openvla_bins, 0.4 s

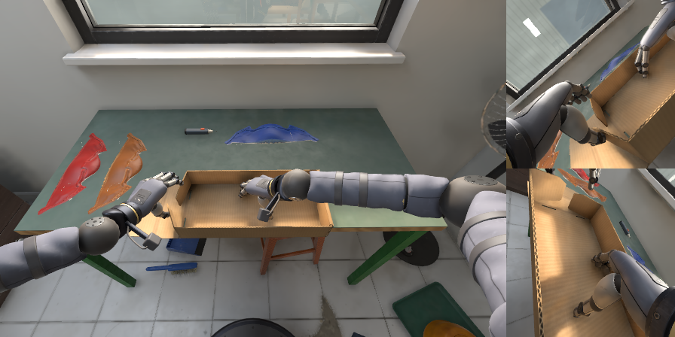R 9 115 719, -2 62 78, -77 -51 39, 96, tips 15 -10 123, 21 106 124, 4 103 125, -13 107 122, -28 104 102. L -230 84 657, 16 23 96, -30 94 -18, 80, tips 15 2 124, 21 -93 125, 4 -93 125, -12 -94 122, -28 -95 107. Base. Head 0 50. Camera 1420, 0 -64 -77

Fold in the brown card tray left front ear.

128 128 128 128 128 128 226 128 126 127 128 128 128 127 130 128 128 128 128 128 128 128 179 134 123 128 128 128 202 128 127 129 128 128 128 128 128 128 128 128 128 128 128 128 128 128 128 128 128
